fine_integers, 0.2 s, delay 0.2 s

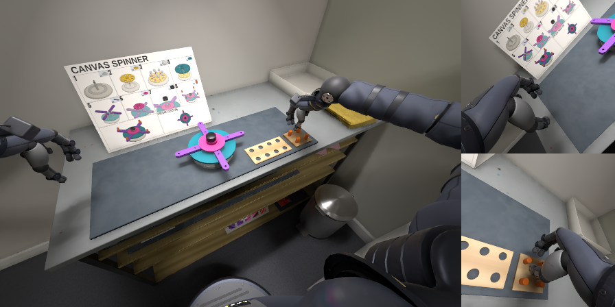R 566 -437 928, -1 0 -100, 99 -10 -1, 23, tips 15 28 124, 24 66 125, 6 66 125, -10 40 66, -22 39 59. L 489 261 1035, 0 0 -100, -99 12 0, 49, tips 15 -15 125, 24 -79 125, 7 -79 126, -10 -41 66, -21 -39 59. Base. Camera 126 -25 1356, 64 -22 -74, -32 -95 0
56565,-43692,92787,-23281,-21061,96,2315,1515,2758,12399,2355,6551,12508,623,6595,12544,-975,4010,6640,-2171,3901,5917,48912,26063,103472,20784,-23530,50,4922,1504,-1467,12463,2419,-7897,12543,650,-7881,12563,-962,-4063,6601,-2109,-3899,5926,0,0,0

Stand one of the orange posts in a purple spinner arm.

56635,-43683,92083,-23287,-21114,57,2340,1546,2726,12485,2359,6557,12507,621,6613,12551,-978,4013,6656,-2153,3901,5920,48890,26080,103470,20782,-23532,52,4942,1517,-1499,12468,2415,-7836,12546,647,-7885,12559,-966,-4064,6562,-2147,-3964,5851,10,0,-1
